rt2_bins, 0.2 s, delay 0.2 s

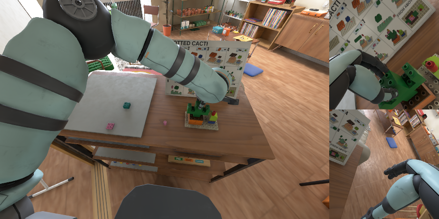R 448 -368 377, -8 3 -100, 90 -42 -9, 81, tips 13 -10 103, 18 89 104, 3 90 105. L 495 -98 127, 0 1 -100, -100 2 0, 26, tips 12 -19 104, 20 -57 105, 5 -57 105. Base. Head 7 43. Camera 147 8 499, 62 9 -78, 12 -99 -2

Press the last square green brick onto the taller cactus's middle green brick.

0 128 128 128 128 128 128 0 128 128 128 128 128 128 128 128 128 128 128 129 128 128 128 163 126 150 134 129 116 131 129 117 131 128 128 128 128 128
